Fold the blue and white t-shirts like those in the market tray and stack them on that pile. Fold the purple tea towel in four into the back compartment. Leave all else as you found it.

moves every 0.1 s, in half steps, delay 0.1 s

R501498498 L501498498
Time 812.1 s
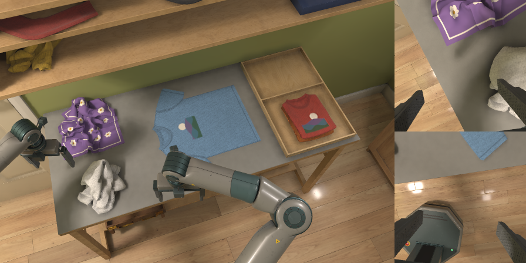C560 R473788349500600500600500501128e551734318 L347814394500600500600500501128e298757325

B501498500
B502494502
B505487504
B507479506
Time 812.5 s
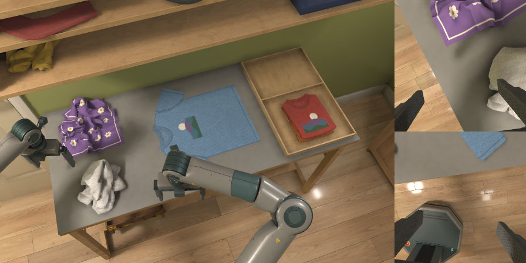C560 R474787350500600500600500501128e553734319 L348814394500600500600500501128e300757325

B510472507
B513466509
B515461510
B517455512
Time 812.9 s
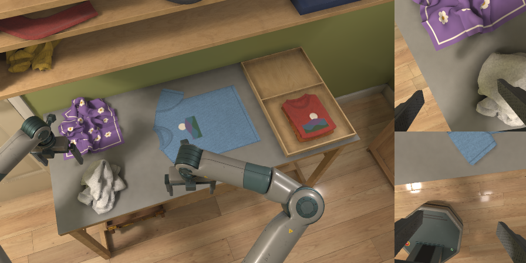C560 R485788356500600500600500503128e564734327 L358814398500600500600500503128e311757327

B519450513
B521445515
B522440516
B524437517
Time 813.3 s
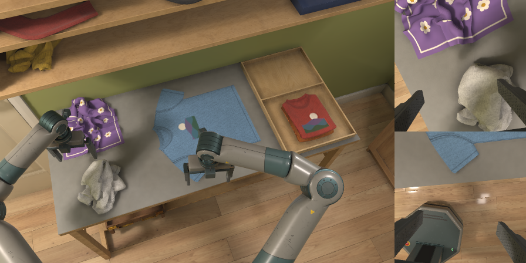C560 R501788367500600500600500508128e581734342 L372814403500600500600500508128e329757331

B525434518
B526432518
B527429519
B528428519
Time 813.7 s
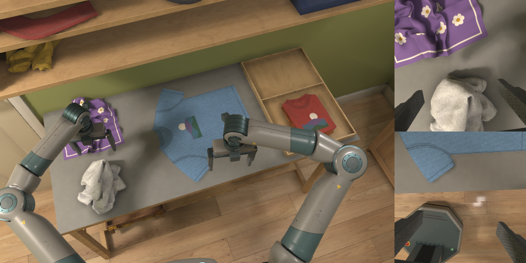C560 R522788382500600500599500513128e603734361 L391814411500600500599500513128e352757337

B527428519
B527429519
B527430519
B526431519
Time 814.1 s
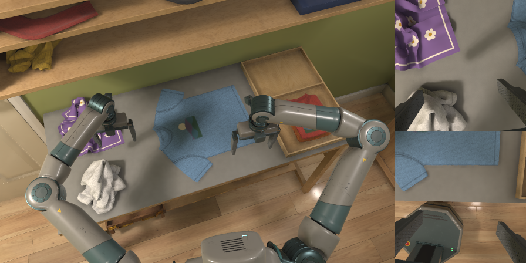C560 R543788399500600500598500518128e625734382 L411814421500600500598500518128e375757344

B525434518
B524437517
B523440515
B521444515
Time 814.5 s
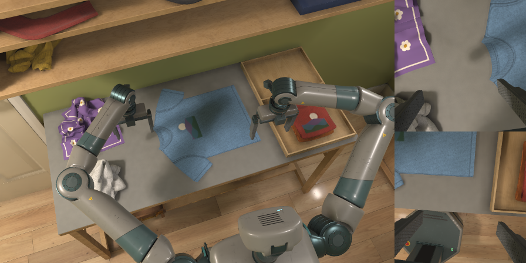C560 R560788415500600500597500523128e643734402 L427814431500600500597500523128e395757352

B520449514
B517454512
R497498496 B515459510
B513466509
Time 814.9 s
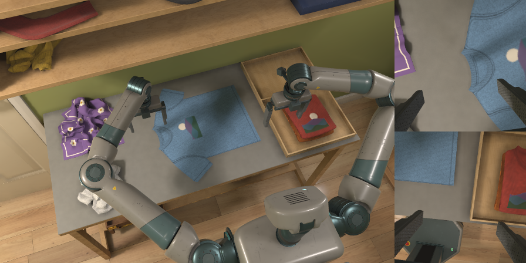C560 R573788428500600500596500527128e656734417 L440814438500600500596500527128e410757358

B511472508
B508479506
B505485504
B502493502
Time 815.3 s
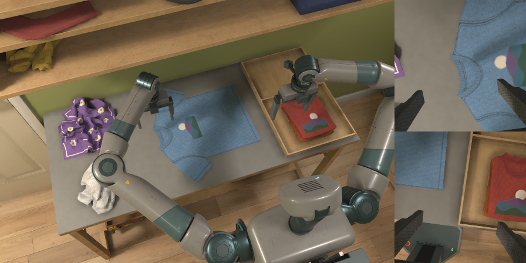C560 R579788434500600500596500528128e662734425 L445814442500600500596500528128e417757362

hold
hold
hold
hold
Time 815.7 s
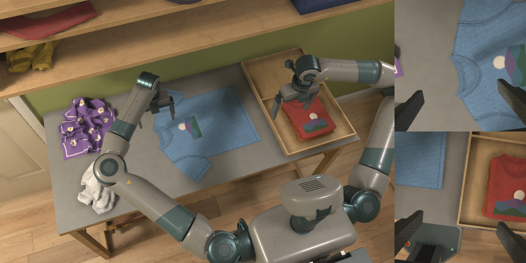C560 R579788434500600500596500529128e662734425 L445814442500600500596500529128e418757362

L503498499
hold
hold
R501500498500500500497 L501498498500500500497
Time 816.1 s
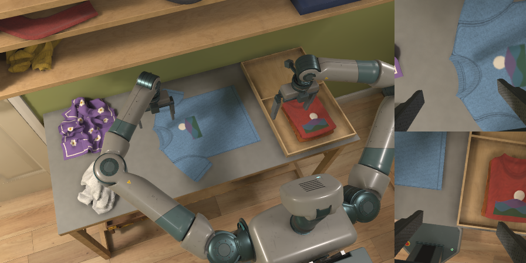C560 R579788434500600500596500528128e662734425 L445814442500600500596500528128e418757362

R497506501500506500500 L503502495500506500500
R494514503500514500493 L506506492500514500494
R485524508500524500500 L509510487500524500500
R479534510500532500493 L511514483500532500493
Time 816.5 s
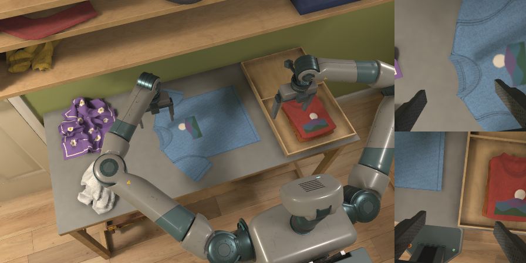C560 R578789434500600500597500524118e662734426 L446815441500600500597500525119e418757362

R476542512500538500500 L513518480500538500500
R475546514500542500494 L511520479500542500493
R474546516502542501500 L512522477500542500500
R472546515502542501493e475506514 L512520477500542500494
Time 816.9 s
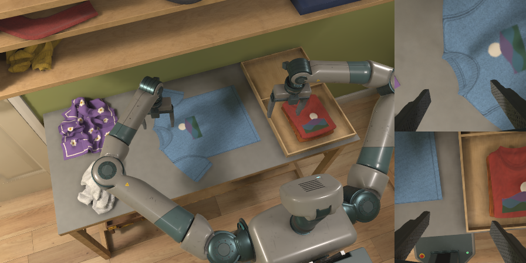C560 R574797437500600499600500500105e658736429 L448818438500600500600500501105e416760360

R472544515502542501500e473506513 L514520478500542500500
R473544513500542500493e473506513 L516520479500542500493
R475546514500542500500 L514520478500542500500
R477546515500542500494 L514520478500542500493
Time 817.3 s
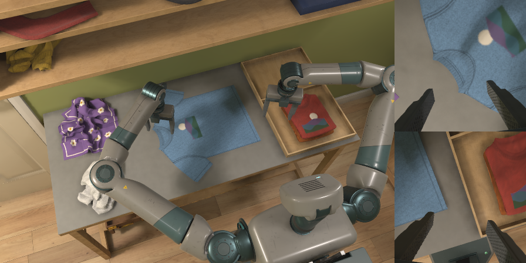C560 R569804440501600499597499477091e653737431 L450822435500600500597500477092e414762358

R474546516502542501500 L514520478500542500500
R475544514502542501493 L514520478500542500494e496510495
R472544515502542501500 L514520478500542500500e495508493
R475546514502542501493 L514520478500542500493
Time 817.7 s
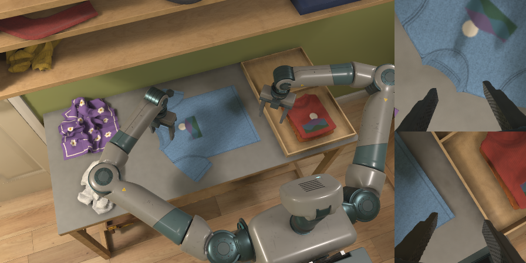C560 R565812442501600500589499455078e649739433 L452825431500600500589500455079e413764356

R474546516502542501500 L514520478500542500500
R474546516502542501494 L513520480500544500493
R474546516499542502500e468514513 L514520478500544500500
R475546514499542502493 L514520478500542500494
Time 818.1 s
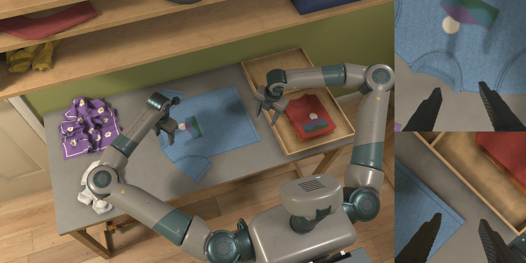C560 R560820445501600500576500435065e644742435 L453829428500600500576500435065e411766354

R475544514502542501500 L516520479500542500500
R475544514502542501493 L514520478500542500493
R475544514502542501500 L514520478500542500500
R474546516500542500494 L514520478500542500493
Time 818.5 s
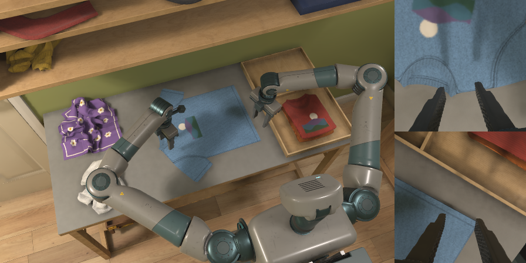C560 R556827448500600500558500419051e639744437 L455833425499600500558500419052e410768353

R474546516502542501500 L516518479500542500500
R475544514502542501497 L515518481500540500497e497508496
R478538511502536501500 L512516481498536499500e497506496
R484528510500528500500 L509512487498526499500
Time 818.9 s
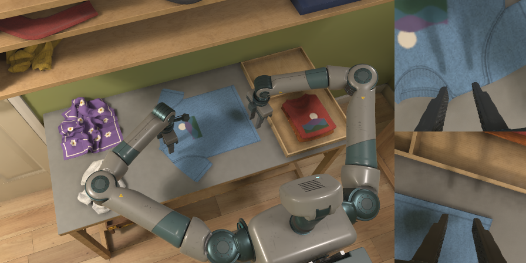C560 R552835450500600500538500407042e634747439 L457836422500600500538500408042e410770351

L507506490500516500500
R496506503 L505502494500508500500
hold
L501498498
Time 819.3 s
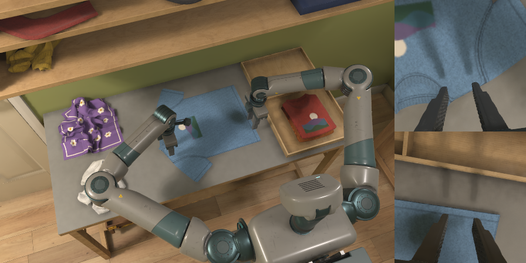C560 R550837451501600500531500405042e632748440 L458837421500600500531500405042e409770351

hold
hold
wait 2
R504498497 L504496497
R505498496
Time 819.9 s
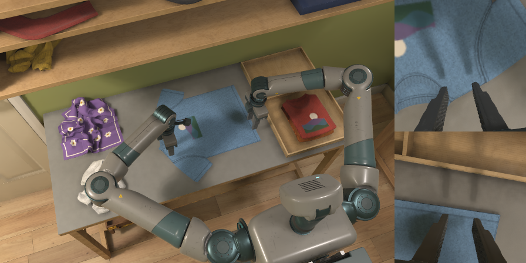C560 R550837451501600500532500405042e632748440 L458837421500600500531500405042e409770351

hold
hold
R503498499
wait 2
R503500499 L501500498
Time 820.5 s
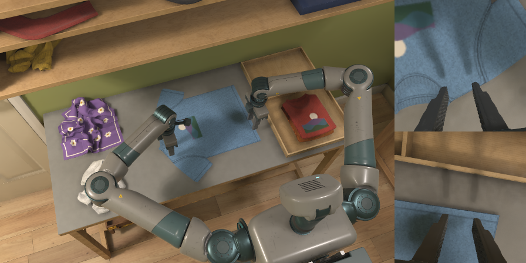C560 R551837451501600500532500405042e632748440 L458837421500600500531500405042e409770351

R501504498 L503504499
R501510498 L503510499
R501514498 L503512499
R503514499 L501514498
R503514499 L501512498
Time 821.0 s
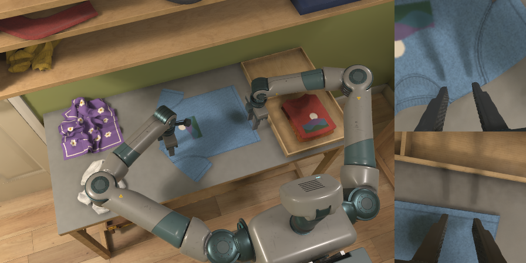C560 R551838451501600500532500405042e632749440 L458838421500600500531500405042e409771351

R503512499 L501512498
R501514498 L503512499
R501514498 L503514499
R501514498 L503514499
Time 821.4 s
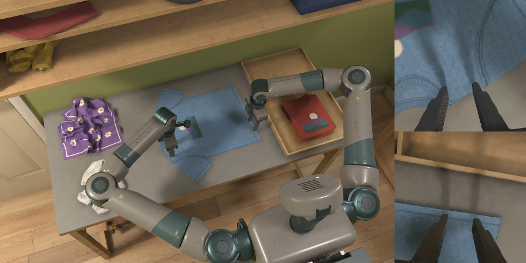C560 R551841451501600500532500405042e632750440 L458841421500600500531500405042e409772351

R502514501 L503514499
R502514501 L503514499
R501514498e496506503 L503512499
R501514498e499504502 L503512499
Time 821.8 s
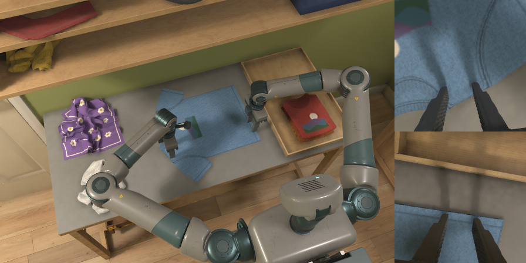C560 R551844451501600500532500405042e631752441 L458844421500600500531500405042e409774351

R501512498 L503512499
R503512499 L503514499
R503512499 L501512498
R503498499 L501498498
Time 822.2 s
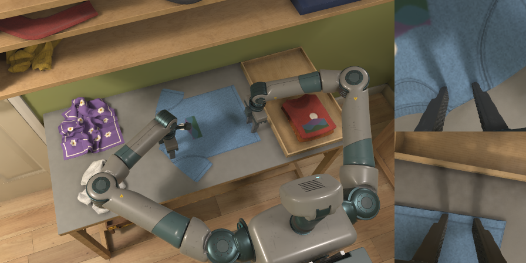C560 R551845451500600500532500405042e631752441 L458845421500600500531500405042e409774351

hold
hold
hold
hold
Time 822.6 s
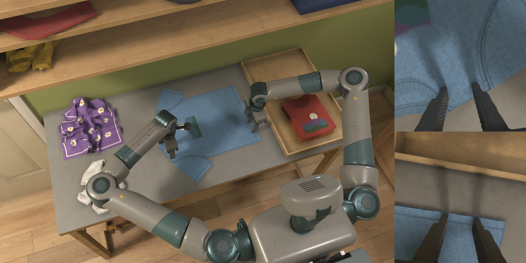C560 R551845451500600500532500405042e631752441 L458845421500600500531500405042e409774351

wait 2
R501502498 L503500499
L503502499
R501504498 L503504499
R503504499
hold
R503504499499500502494 L501504498500500500494
hold
R501506498500500500497
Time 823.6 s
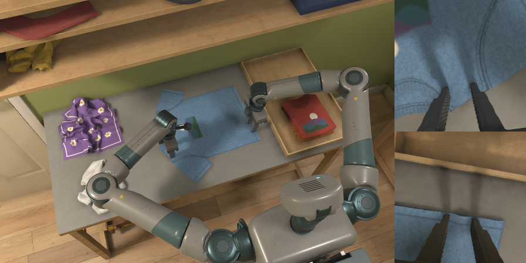C560 R551845451500600500532500405037e631752441 L458845421500600500531500405036e409775351

hold
R501506498500500500496 L501504498500500500494
R503504499
R503504499500500500493 L501506498500500500494
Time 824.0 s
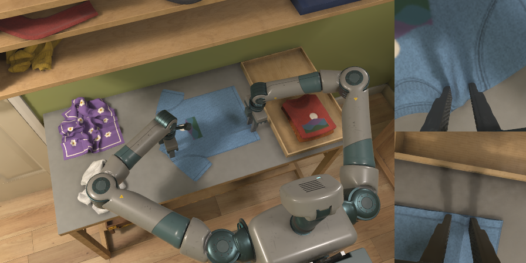C560 R551845451500600500532500405031e631752441 L458845421500600501531501405031e409775351

hold
L501504498498500499497
hold
R503506499500500500494 L501504498500500500495
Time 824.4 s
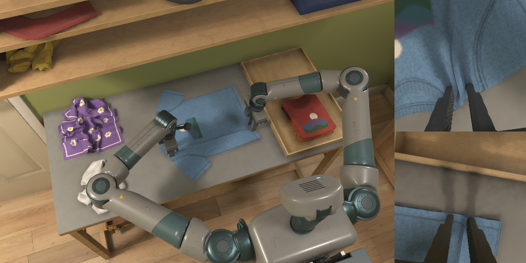C560 R551845451500600500532500405024e631752441 L458845421500600500531500405023e409775351

L501504498499500502500
R501504498500500500493 L502504496499500502494
hold
R503504499500500500496 L501504498500500500495
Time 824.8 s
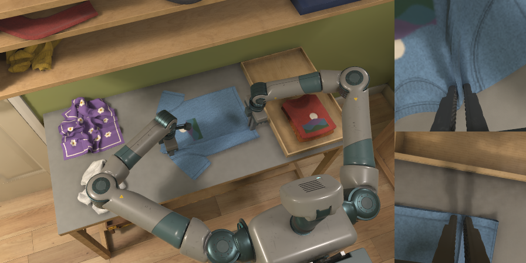C560 R551845451500600500532500405013e631752441 L458845421500600500531500405013e409775351

hold
R503506499500500500497 L501506498
hold
R503504499 L501504498
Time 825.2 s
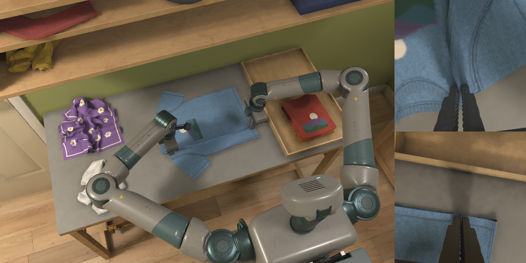C560 R551845451500600500532500405003e631752441 L458845421500600501531501405007e409775351

hold
hold
R503506499
hold
R503504499
hold
L501506498
R503506499
L501504498
hold
R503504499
hold
L501506498
hold
R503506499 L501504498
hold
hold
R503504499
hold
L501506498
hold
R503506499 L501504498
hold
hold
R503504499
hold
L501506498
hold
R503506499 L501504498
hold
hold
R503504499
L501506498
hold
hold
R503506499 L501504498
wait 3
R503504499
L501506498
hold
L501504498
R503506499
hold
hold
L501506498
R503504499
hold
L501504498
R503506499
hold
hold
R503504499
hold
hold
R502496496 L502496496
R503484495 L503484495
R505466491 L503466490497500501495
R506448488 L505448487
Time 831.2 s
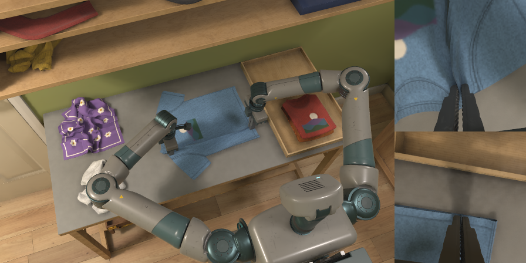C560 R551845451500600500532500405003e632751441 L458845421500600500531500405006e409774351

R506436485499500502500 L506436485
R506434485 L506432485
R506434485 L506432485
R506436485 L505434487
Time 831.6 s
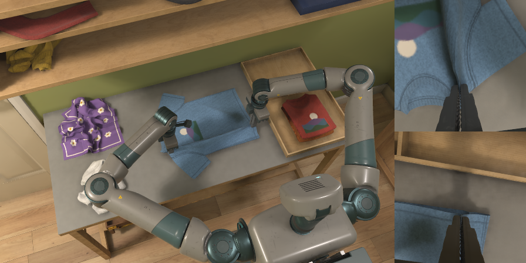C560 R551835449500600500531500405003e634746439 L459835419500600500531500405004e409770350

R506444489 L506444488
R506458489e502476492 L505456491
R503474495 L504474493
hold
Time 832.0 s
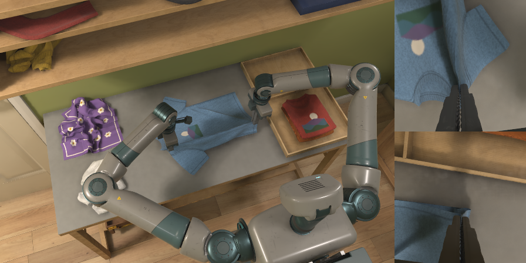C560 R552826447500600500532500405003e635742437 L459826417500600500531500405004e409766349

hold
R503498499
hold
hold
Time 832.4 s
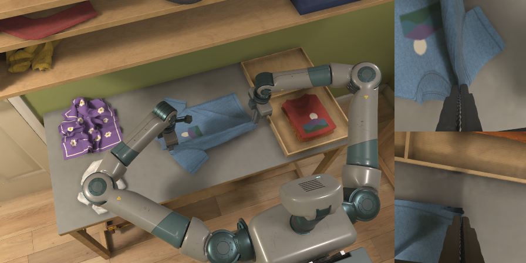C560 R552826447500600500532500405003e635741437 L459826417500600499531499405004e409766349

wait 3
R505486491500502500500 L504484493
R507470483 L505468487
R510446472 L508444475e500474491
R514426460 L511426465e500464487
